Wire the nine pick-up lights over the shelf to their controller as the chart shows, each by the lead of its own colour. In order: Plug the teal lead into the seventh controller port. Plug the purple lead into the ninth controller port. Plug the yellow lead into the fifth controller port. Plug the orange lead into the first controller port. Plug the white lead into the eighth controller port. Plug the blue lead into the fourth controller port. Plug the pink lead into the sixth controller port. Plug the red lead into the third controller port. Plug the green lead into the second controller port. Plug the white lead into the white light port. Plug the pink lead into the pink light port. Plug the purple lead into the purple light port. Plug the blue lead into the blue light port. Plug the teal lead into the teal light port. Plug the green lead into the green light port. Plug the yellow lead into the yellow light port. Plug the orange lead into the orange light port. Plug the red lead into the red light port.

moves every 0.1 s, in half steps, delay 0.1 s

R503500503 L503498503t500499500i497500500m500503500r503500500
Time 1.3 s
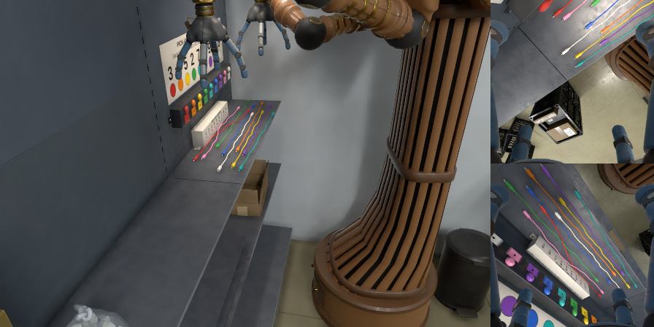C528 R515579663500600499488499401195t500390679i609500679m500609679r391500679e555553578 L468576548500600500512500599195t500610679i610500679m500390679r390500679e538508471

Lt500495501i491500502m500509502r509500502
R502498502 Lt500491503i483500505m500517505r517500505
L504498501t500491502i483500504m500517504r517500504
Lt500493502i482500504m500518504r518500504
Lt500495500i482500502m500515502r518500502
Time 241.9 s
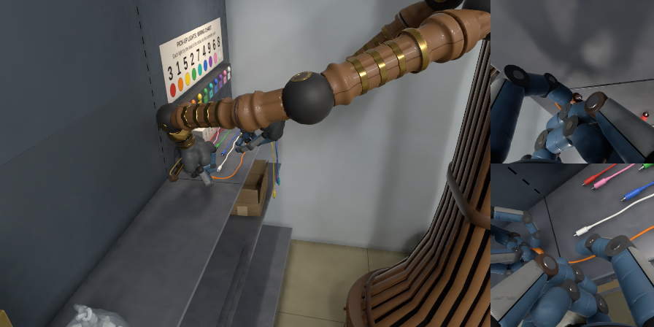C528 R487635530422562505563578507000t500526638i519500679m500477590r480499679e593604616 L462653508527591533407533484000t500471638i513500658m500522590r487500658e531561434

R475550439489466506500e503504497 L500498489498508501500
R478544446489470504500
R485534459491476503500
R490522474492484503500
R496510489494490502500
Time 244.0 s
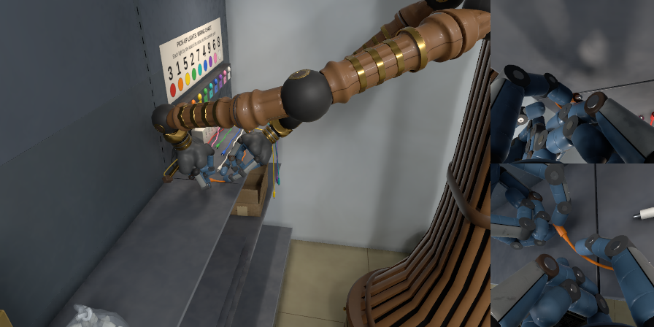C528 R474649510423558475556581518000t500528637i519500679m500477591r480499679e589602613 L461653506529591530406533491000t500471638i513500658m500522590r487500658e530561436

R468510493
R482510496
R496504499
hold
Rt500507486
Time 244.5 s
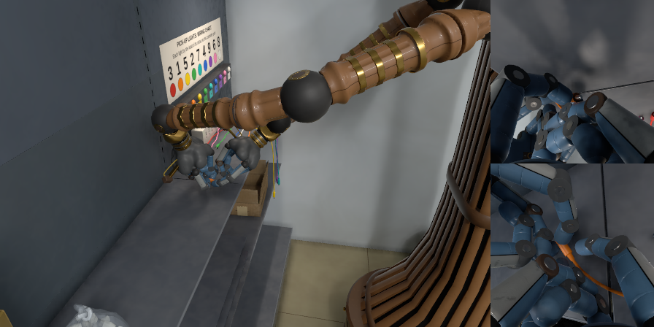C528 R466652508423559476557580517000t500528636i519500679m500476591r480499679e584599607 L461653506529591530406533491000t500472638i513500658m500522590r487500658e530561436

R503498501t500507487m500501512
Ri493500499r507501499
Rt500506486i492500499
Rt500506485i491500498r508500498
Ri489500496r510500497
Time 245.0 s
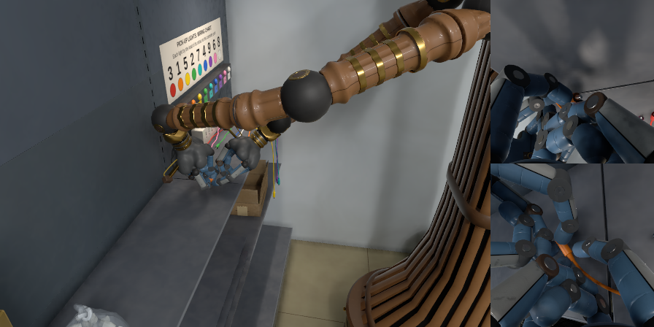C528 R466652508423559476557581517000t500528636i514500678m500476591r486500678e584599607 L461653505529591530406533491000t500472638i513500658m500522590r487500658e530561436

Ri491500496r510500497
Ri488500494r510500496
Ri486501491r513499493
Rt500507488i485501491r515499491
hold
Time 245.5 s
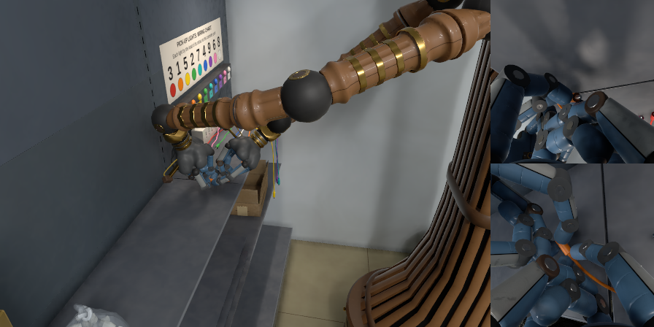C528 R466652508423559476557581517000t500528636i510500678m500476592r489500679e584599607 L461653505529591530406533491000t500471638i513500658m500522590r487500658e530561436

Ri485501491m500501512r515498491
R503498501500502500500
hold
hold
Lt500496494i502500500r498500500
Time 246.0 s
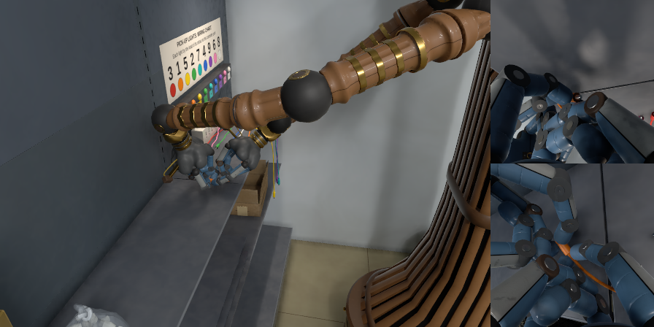C528 R466652508423559477557580517000t500528637i510500678m500476592r489500679e584599607 L461653505529591530406533491000t500471638i513500658m500522590r487500658e530561436

hold
Li503500502r497500502
Li504500503r496500503
Lt500497495i504500503m500500504r496500503
Li504500503r496500503
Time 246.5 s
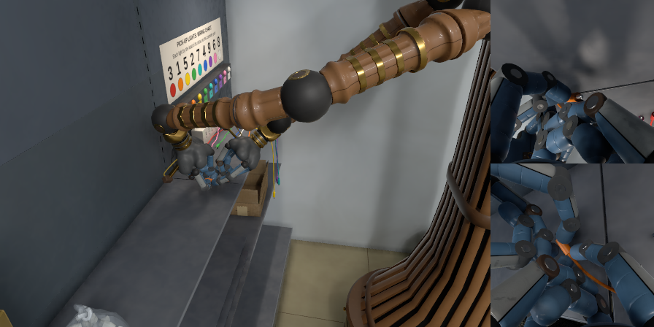C528 R466652508423559477557580517000t500528637i510500678m500476592r489500679e584599607 L461653505529591530406533491000t500471638i517500660m500522590r482500661e530561436

Lt500496495i504500503r496500503
Lt500496494i504500503r496500503
Lt500496494i504500503r496500503
Li504500503r496500503
Lt500496492i505500503m500500505r495500503
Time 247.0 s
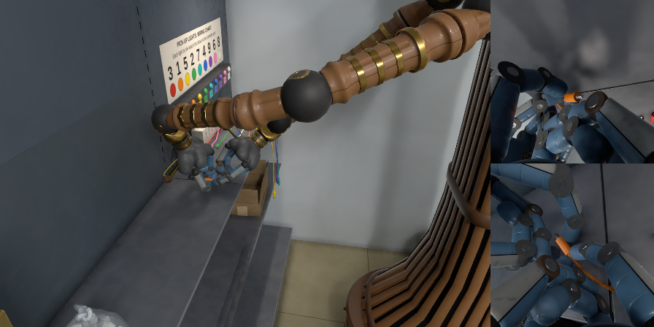C528 R466652508423559477557580517000t500528637i510500678m500476592r489500679e584599607 L461653505529591530406533491000t500471638i523500664m500522589r477500665e530561436

Lt500496491i505500503m500500505r495500503
R505494502 L503494501t500496491i505500503m500500505r495500503
R517478506 L498478494t500496491i505500503m500500505r495500503
R529456509 L492460484500498500500t500496492i505500502r495500502e492476503
R532434507497500503500 L488446468498490501500i505500502r495500502
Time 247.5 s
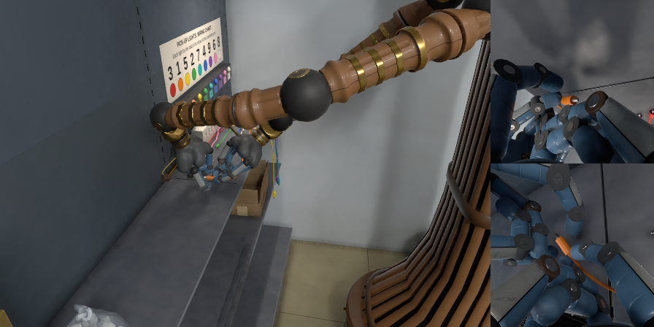C528 R468649508423559477557580517000t500528637i510500678m500476592r489500679e585599608 L460650504529591530406533491000t500471637i530500669m500522588r470500669e530560435

R533416503496500506500 L485442454497482499500t500496491i505500502r495500502
R532404499496502506500 L489456447499474498500i505500502m500500505r495500502
R528400496496502506500 L495472444499470498500i505500502m500500504r495500502
R525400493494502507500e493486509 L496478442497468499500t500496492i505500502m500500504r495500502e515488454
R526398495494502507500e491486505 L495478444497466499500i505500502r495500502e514486457
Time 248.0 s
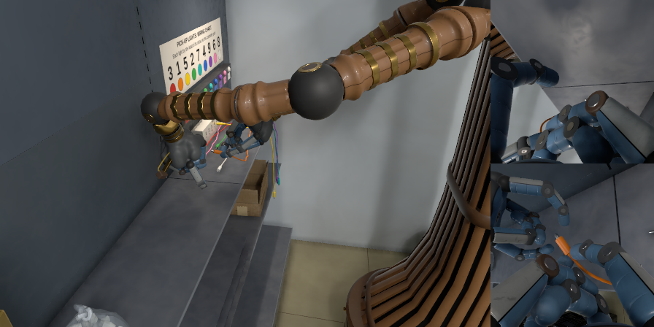C528 R477625508420554475553584513000t500528637i510500678m500476592r489500679e585597615 L456639491522591534411533469000t500471637i537500672m500522588r462500672e532554422

R528398496495502508500 L495478446497468499500t500496491i505500502r495500502e518490457
R528398496495502508500 L496478448497468499500i505500502r495500502e516494462
R526398497494502507500 L497480452497472499500i505500502r495500502e514494469
R528398494494502507500 L498484458499476498500t500496492i505500501r495500501e513494476
R528398494495502508500 L498488467499480498500i505500501r495500501
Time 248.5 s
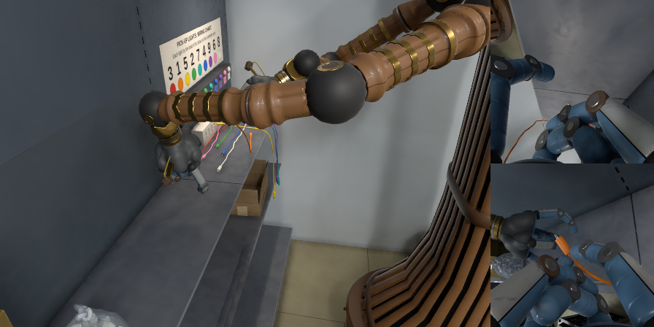C528 R484597506416547473547588508000t500528637i510500678m500476592r489500679e583592617 L453634476513592537424533444000t500471636i545500675m500522587r455500675e538550407

R528400494495500508500 L500488477500486500500t500496490i505500501r495500501
R526398495495500508500 Lt500496491i504500501r496500501
R528398496494502507500 Lt500496491i503500501r497500501
R528400496494502507500 L503498501t500496492i502500501
R528400494496502508500 Lr498500501
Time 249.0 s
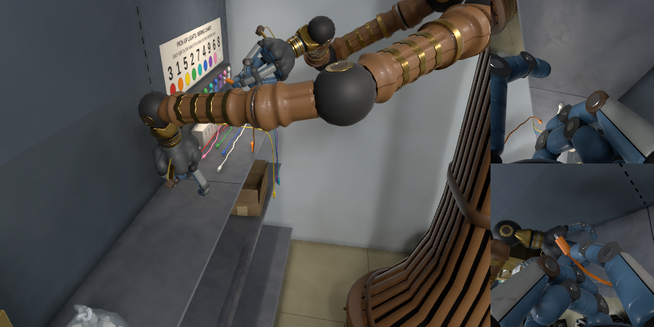C528 R491566504412539472540592502000t500528637i510500678m500476592r489500679e574581616 L452633472510592538430534438000t500471636i551500677m500522587r449500677e540549402

R528398494496502508500 Lt500496491i502500501
R530398493495502508500
R528400494495502508500 Lr498500501
R528402494494502507500e473458478 Lt500496492i501500501
R526404497494502507500e475458477 Li501500501
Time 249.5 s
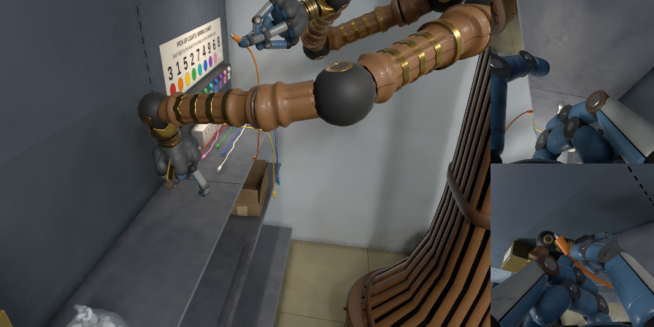C528 R498541502410532471534594498000t500528637i510500678m500476592r489500679e567571613 L452633472510592538429534438000t500471636i553500677m500522587r447500678e540549402

R525412497496502506500e476456481 Lt500496491i501500501r499500501
R522428496496500506500 Li501500501
R517448500498500505500
R510492511498502501500 Lt500496492
R506532521501502497500
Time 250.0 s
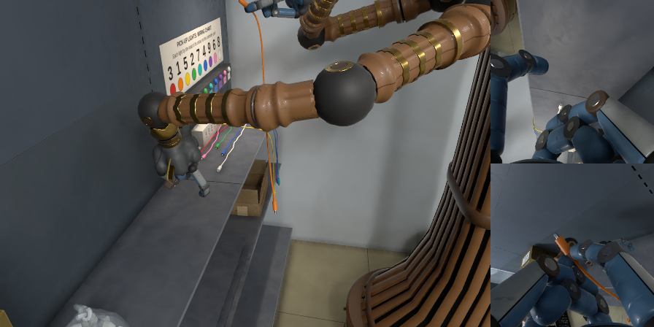C528 R503522501408527471530595495000t500528637i510500678m500476592r489500679e561559608 L452633471510592538429534438000t500471636i554500679m500522587r445500679e540549402

R503560533502504495500 Lt500496491
R504576539502504493500
R506584540504504492500
R505586543505504492500 Lt500496492
R506586545505506490500
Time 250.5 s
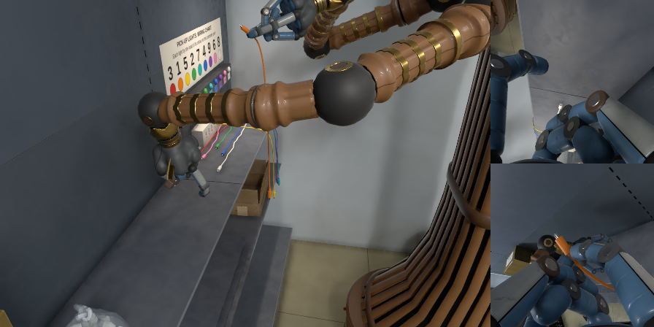C528 R503542510409533475536593496000t500528637i510500678m500476592r489500679e568570615 L452633472510592538429534438000t500471636i555500679m500522587r445500679e540549402

R505586547504506488500e546556532 Lt500496491
R506586551504506488500
R505584554503508486500
R504580556503510486500 Lt500496492
R505578560505510483500
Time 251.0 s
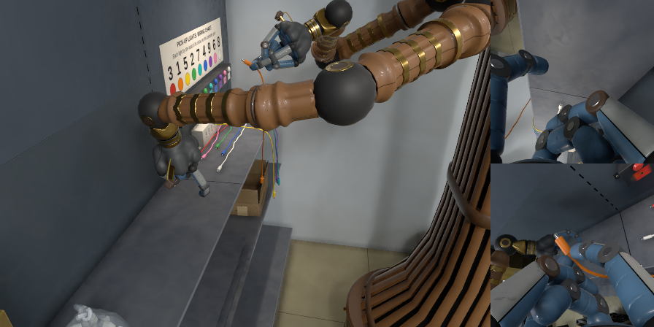C528 R504569526413545483547588496000t500528637i510500678m500476592r489500679e584587627 L452633472510592538429534438000t500471636i555500679m500522587r445500679e540549402

R506574562505510483500 Lt500496491
R504572564505512483500
R504570569504512482500
R505568571503512480500 Lt500496492
R505566573504514477500e531520516
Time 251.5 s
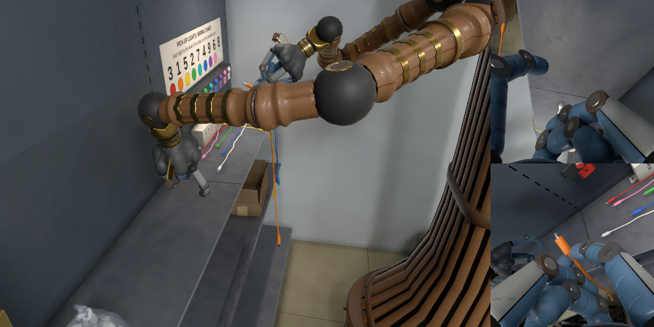C528 R504588542419558492559581494000t500528637i510500678m500476592r489500679e594593633 L452633472510592538429534438000t500471636i555500679m500522587r445500679e540549402

R504562575504516477500 Lt500496491
R502560576505516479500
R502560576504516477500
R497562573503514480500 Lt500496492
R490566572504514482500
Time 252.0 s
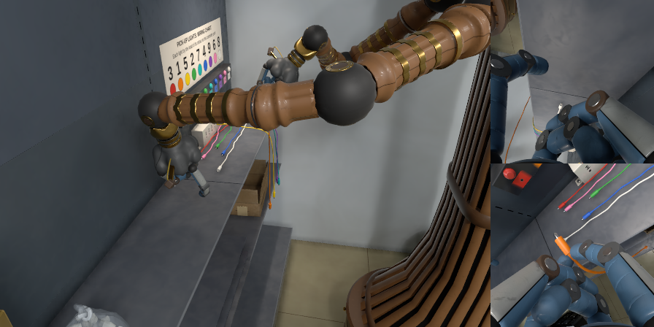C528 R505607563433574505573567486000t500528637i510500678m500476592r489500679e604598639 L452633472510592538429534438000t500471636i555500679m500522587r445500679e540549402

R480570567504512482500 Lt500496491
R468570559503510486500
R457570550503508490500
R449570542502506493500 Lt500496492
R441566532
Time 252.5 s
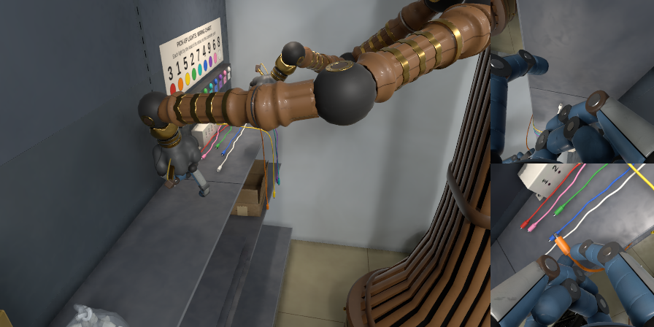C528 R496627580444582513580557481000t500528637i510500678m500476592r489500679e608599641 L452633472510592538429534438000t500471636i555500679m500522587r445500679e540549402

R438564527 Lt500496491
R434564524
R434562522
R435552520 Lt500496492
R440540516
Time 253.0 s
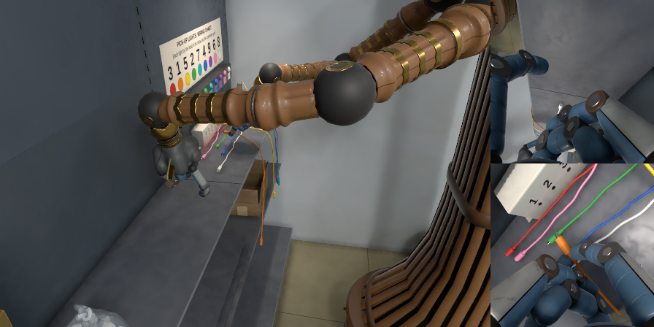C528 R478646587446583514580556480000t500528637i510500678m500476592r489500679e603598637 L452633472510592538429534438000t500471636i555500679m500522587r445500679e540549402

R450522514 Lt500496491
R464506511
R482500504
R496498499 Lt500496492
hold
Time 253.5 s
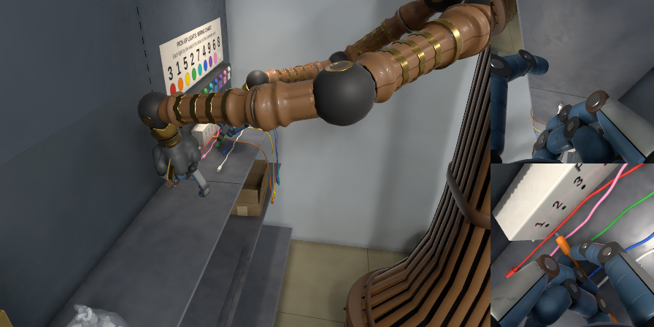C528 R467651590445582514580557480000t500528637i510500678m500476592r489500679e597596634 L452633472510592538429534438000t500471636i555500679m500522587r445500679e541549402

Lt500496491
hold
L503498503
Lt500496492
hold
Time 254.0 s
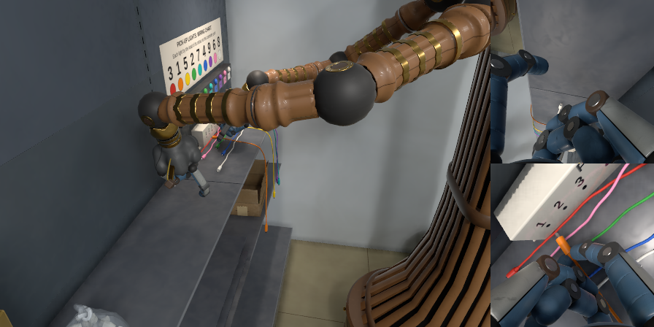C528 R467651590445582514580557480000t500528637i510500678m500476592r489500679e597596633 L452633472510592538429534438000t500471636i555500679m500522587r445500679e541549402

L503496503t500496491
hold
hold
Lt500496492
hold
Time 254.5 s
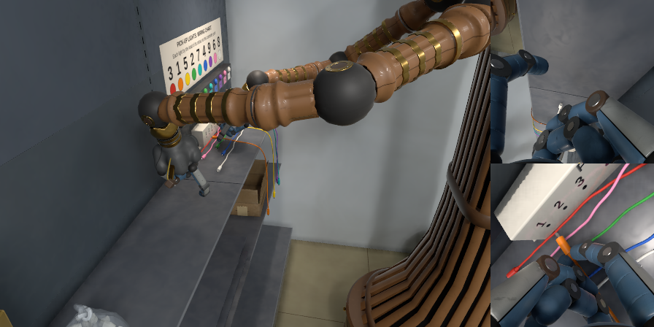C528 R467651590445582514580557480000t500528637i510500678m500476592r489500679e597596633 L452632472510592538429534438000t500471636i555500679m500522587r445500679e540549402

Lt500496491
hold
hold
Lt500496492
hold
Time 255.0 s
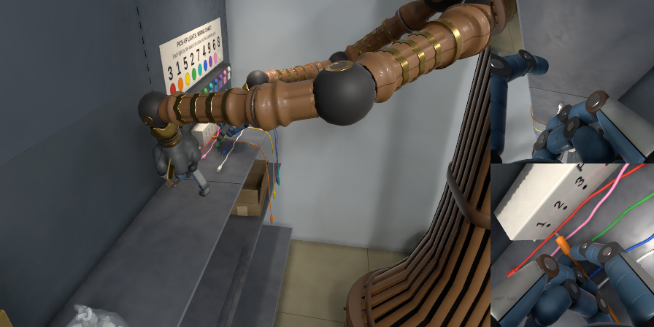C528 R467651590445582514580557480000t500528637i510500678m500476592r489500679e597596633 L452632472510592538429534438000t500471636i555500679m500522587r445500679e540549402

Lt500496491
hold
hold
Lt500496492
hold
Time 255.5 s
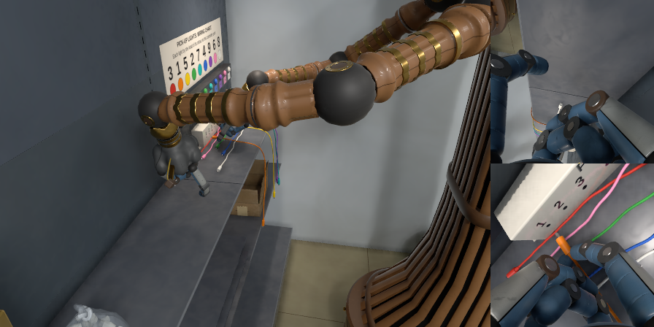C528 R467651590445582514580557480000t500528637i510500678m500476592r489500679e597596633 L452632472510592538429534438000t500471636i555500679m500522587r445500679e540549402

Lt500496491
hold
hold
Lt500496492
hold
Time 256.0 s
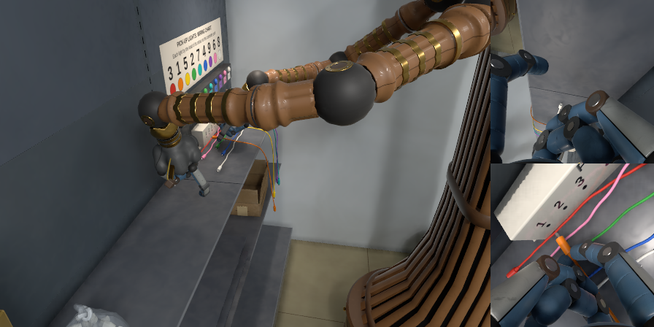C528 R467651590445582514580557480000t500528637i510500678m500476592r489500679e597596633 L452632472510592538429534438000t500471636i555500679m500522587r445500679e540549402

Lt500496491
hold
hold
Lt500496492
hold
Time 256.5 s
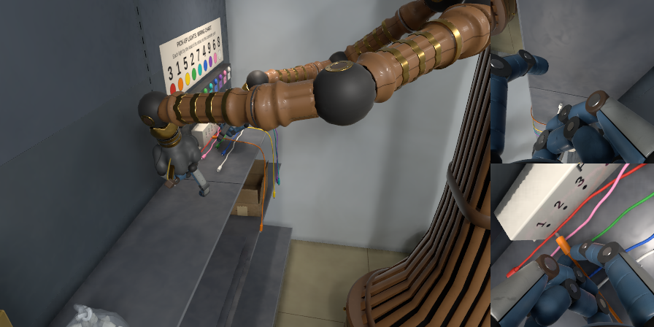C528 R467651590445582514580557480000t500528637i510500678m500476592r489500679e597596633 L452632472510592538429534438000t500471636i555500679m500522587r445500679e540549402

R501498502 Lt500496491
R495498504502498499500
R492496503502496499500
R492496503 Lt500496492
R493496505502498499500
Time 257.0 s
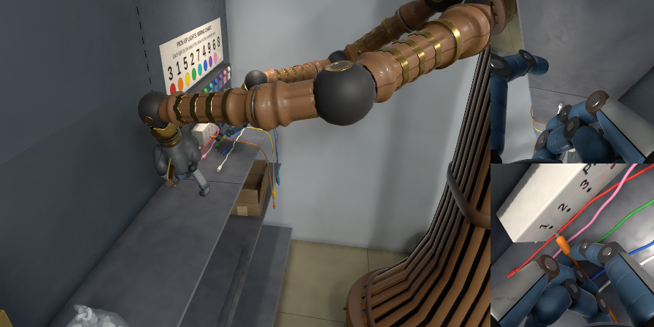C528 R465651590445582513580557482000t500528637i510500678m500476592r489500679e595595633 L452632472510592538429534438000t500471636i555500679m500522587r445500679e540549402

R495498504 Lt500496491
R497498503
R499498503
R499498503 Lt500496492
R498500501
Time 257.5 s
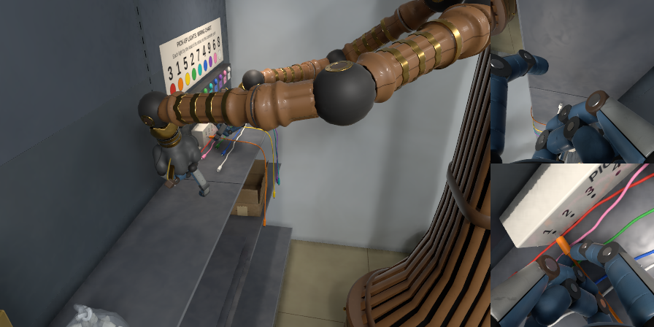C528 R463651591445582514581557483000t500528637i510500678m500476592r489500679e594593633 L452632472510592538429534438000t500471636i555500679m500522587r445500679e540549402

R496500501 Lt500496491
R497498503
R495496504
R493494505 Lt500496492
hold
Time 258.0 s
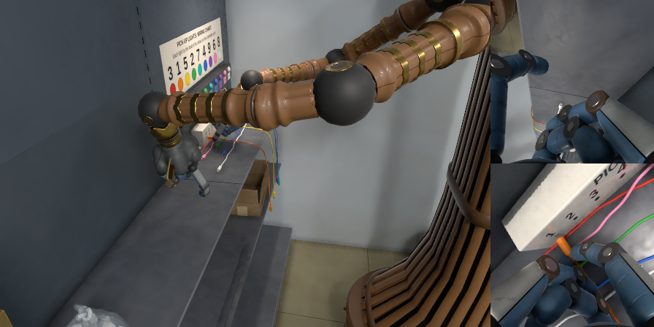C528 R461651591445583514581556483000t500528637i510502678m500476592r489501679e592592632 L453632472510592538429534438000t500471636i555500679m500522587r445500679e540549402

Lt500496491
hold
hold
Lt500496492
hold
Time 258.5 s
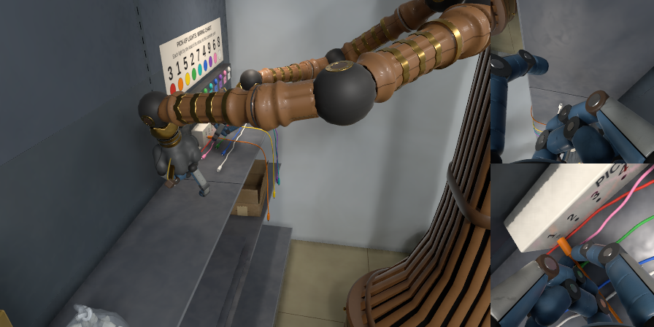C528 R461650591445583514581556483000t500528637i510502678m500476592r489502679e592592632 L453632472510592538429534438000t500471636i555500679m500522587r445500679e540549402

Lt500496491
hold
hold
Lt500496492
hold
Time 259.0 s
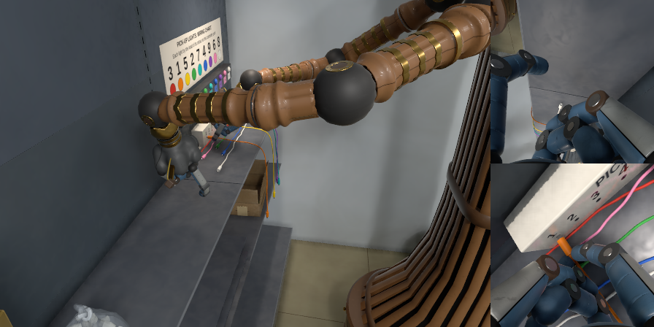C528 R461650591445583514581556483000t500528637i510502678m500476592r489502679e592592632 L453632472510592538429534438000t500471636i555500679m500522587r445500679e540549402

Lt500496491
hold
hold
R496498506 Lt500496492
R490498508
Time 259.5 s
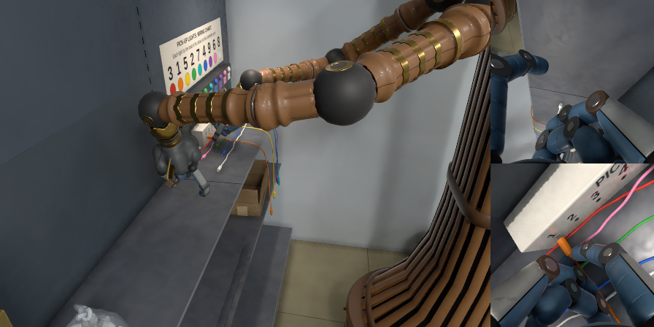C528 R461650591445583514581556483000t500528637i510503678m500476592r489502679e592592632 L453632472510592538429534438000t500471636i555500679m500522587r445500679e540549402

R486496509 Lt500496491
R486496507
R485496506t500506486i491494495
R484498504t500506485i485489491 Lt500496492
R489498506
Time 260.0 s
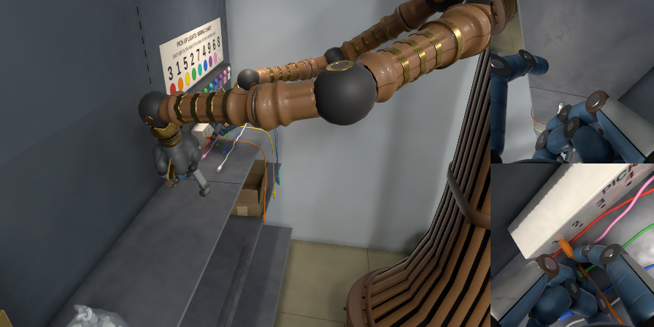C528 R459650592446583514581556483000t500528637i510505678m500476592r489505678e590591631 L453632472510592538429534438000t500471636i555500679m500522587r445500679e540549403

R493498509t500506488i489492494 Lt500496491
R500500506
R508502504
R511502502 Lt500496492
R513502500
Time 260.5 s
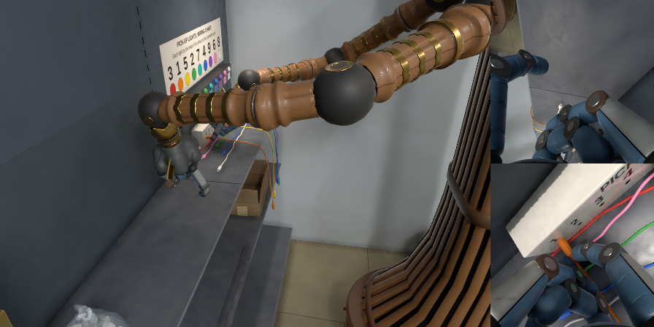C528 R460651591445583514581556483000t500528637i510501678m500476592r489501678e591591631 L452633472510592538429534438000t500471636i555500679m500522587r445500679e540549403

R509500501 L504496501498500501500t500496491
hold
hold
Lt500496492
hold
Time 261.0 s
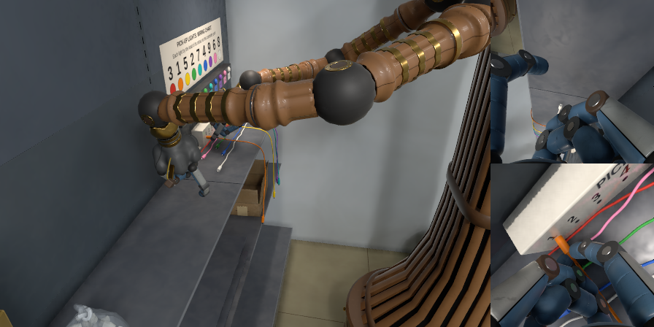C528 R461651591445582514581557483000t500528637i510498678m500476592r489498678e592592632 L452632472510592538429533437000t500471636i555500679m500522587r445500679e540549402

L503498503t500496491
R505498502
hold
Lt500496492
Ri489498494r513500492
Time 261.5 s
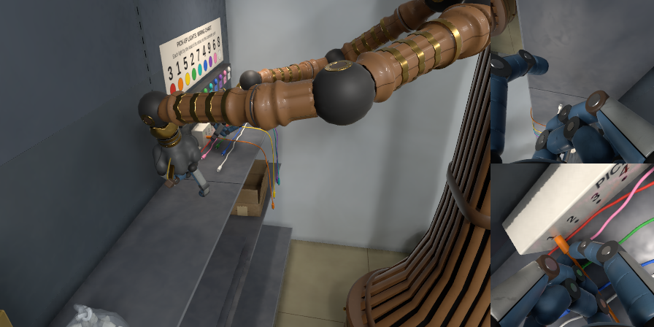C528 R461651591445582514581557483000t500527637i510497678m500476592r489498678e592592632 L452633472510592538429533437000t500471636i555500679m500522587r445500679e540549402

Ri489497494r512499493 Lt500496491
Ri489496494r511499494
Ri489496493r511499494
Rt500507486i489496493r510499494 Lt500496492
Rt500507485i489496493r510499494
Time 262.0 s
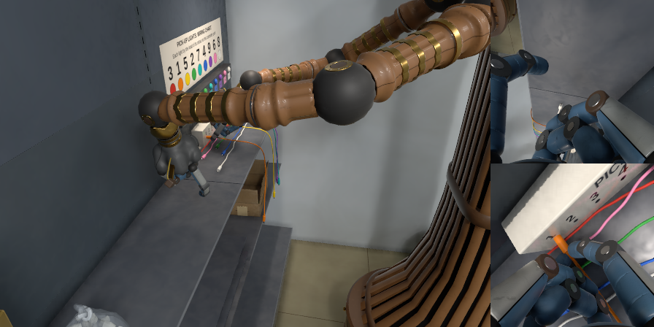C528 R461651591445582514581557483000t500528637i510495678m500476592r489496679e592593632 L452633472510592538429533437000t500471636i555500679m500522587r445500679e540549402

Lt500496491
hold
hold
Rt500506488i503499500r497500500 Lt500496492
Rt500506487i507500501r493500501
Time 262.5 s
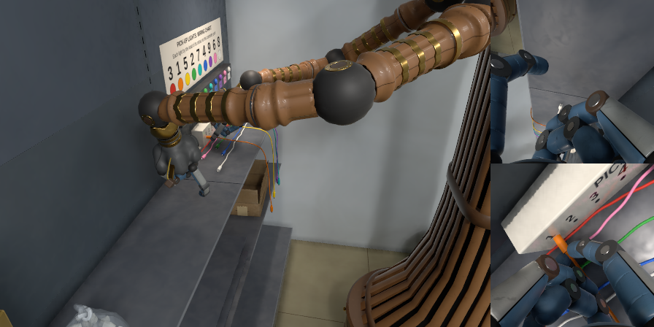C528 R461651591445583514581556483000t500528637i510495678m500476592r488496679e592593632 L452633472510592538429533437000t500471636i555500679m500522587r445500679e540549403

Rt500506485i507500501r493500501 Lt500496491
Ri507500501r493500501
Ri507502501r496502500
R504498501t500507487i504504500m500501512r498503499 Lt500496492
Ri501504500r500503499
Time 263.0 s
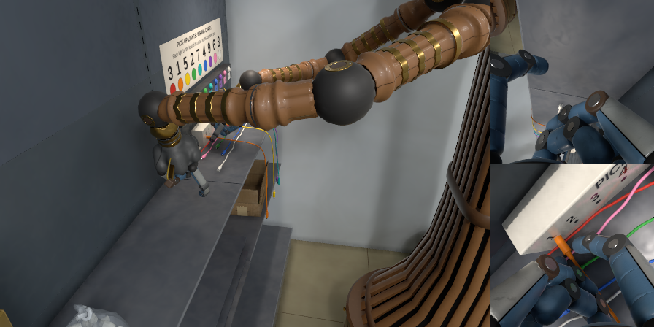C528 R461651591445582514581557483000t500527636i520496679m500476592r480497679e592592632 L452633472510592538429533437000t500471636i555500679m500522587r445500679e540549403

Rr500502500 Lt500496491
Rt500507487i499502500
hold
Lt500496492
hold
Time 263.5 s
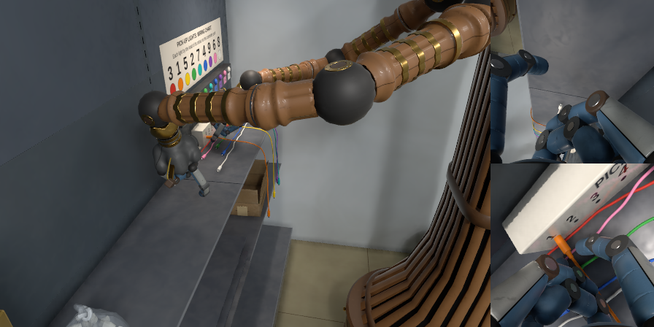C528 R461651591445582514581557483000t500528637i520500679m500476592r480499679e592592632 L452633472510592538429533437000t500471636i555500679m500522587r445500679e540549403

Rt500506485 Lt500496491
hold
hold
Lt500496492
hold
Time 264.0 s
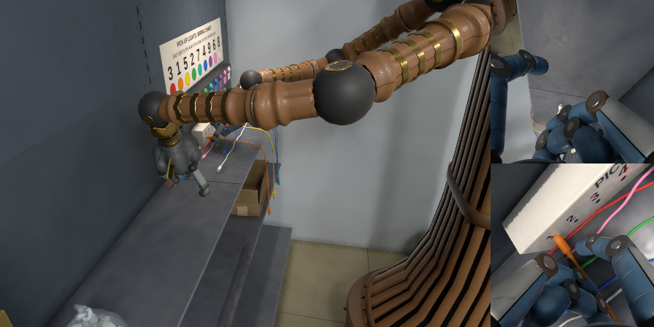C528 R461651591445582514581557483000t500528636i520500679m500475591r480499679e592592632 L452633472510592538429533437000t500471636i555500679m500522587r445500679e540549403

Lt500496491
Rm500502513
Rt500507486
Lt500496492
hold
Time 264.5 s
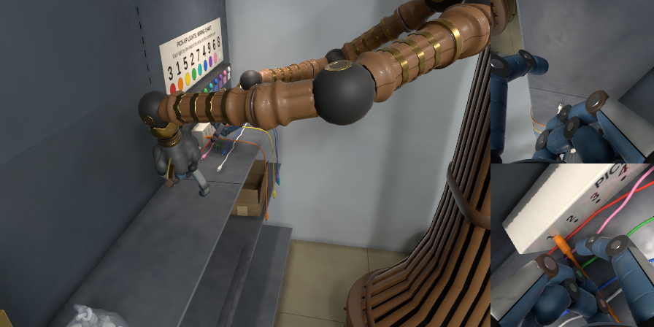C528 R461651591445582514581557483000t500528636i520500679m500475592r480499679e592592632 L452633472510592538429533437000t500471636i555500679m500522587r445500679e540549403

Lt500496491
hold
hold
Lt500496492
Rt500503495m500501502 Lt500499498m500500502
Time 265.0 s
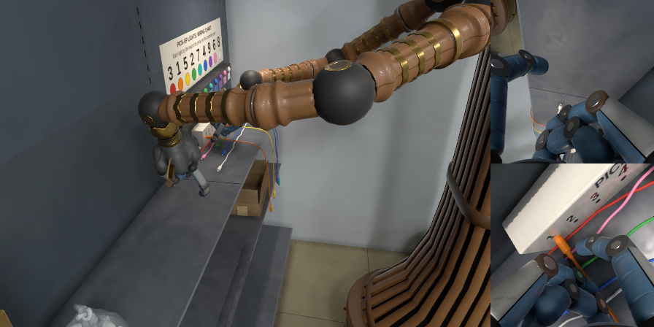C528 R461651591445582514581557483000t500528636i520500679m500476592r480499679e592592632 L452633472510592538429533437000t500471636i555500679m500522587r445500679e540549403

R511484500t500501498m500501502 Lt500499497
R523464500 Lt500499497m500500502
R540450505501504502500t500501498m500500502 L508498516500496500500t500499497
R555442510503508503500 L514502539500490500500t500499498
R569444519506512504500m500500502 L520506561498484501500e492504514
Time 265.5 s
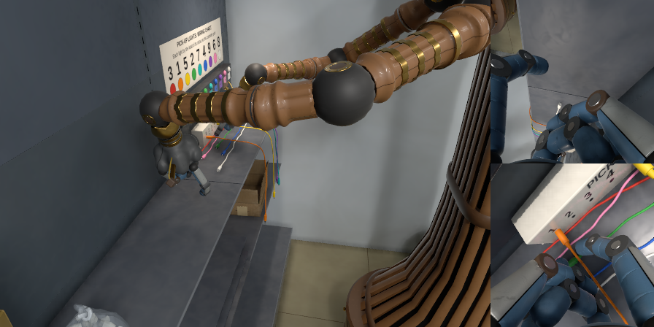C528 R467643592444582515580558482000t500527638i520500679m500476590r480499679e595593635 L453633474509592538431534436000t500472637i555500679m500522587r445500679e540549402

R581454528508518505500t500501498m500500502 L521508575498480501500t500499497e489500517
R584462533509522507500m500500502 L525508587498478501500e487504522
R583464536510522509500m500500502e545526511 L526510593498476501500m500500502e486506526
R586466537512524509500 L526512593498476501500e484504531
R586468537511524507500 L527512592498476501500t500499498e480504537
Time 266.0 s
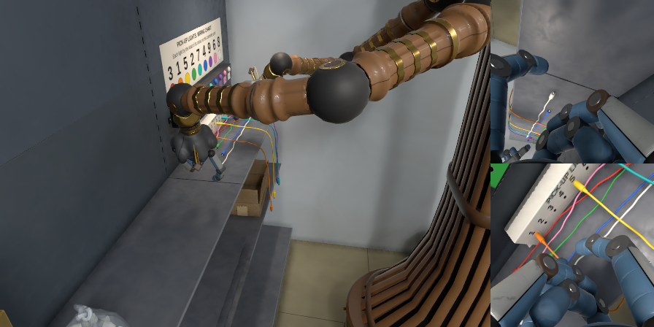C528 R492630601442574533569566472000t500526638i519500679m500477590r480499679e611600643 L459637499500593537448532421000t500473637i554500679m500522587r446500679e538549407

R578470533508522505500 L528510594500476500500e478500540
R571472531508520505500 L526512595500476500500t500499497
R558476526508516505500 L525512593498476501500
R543484518507514502500 L525516593498478501500e478504555
R525492510504508501500 L519526580499484503500e477508560
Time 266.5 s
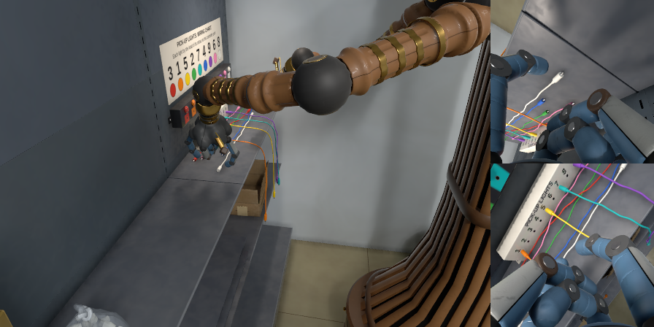C528 R508623608444569546561572467000t500526638i519500679m500476590r480499679e619603645 L466640522493594535465530411000t500473637i554500679m500522586r446500679e533549416

R510496503 L511536564501490502500t500499498
Rm500500502 L506538545
L501532527500498500500t500499497
L501518515
Rm500500502
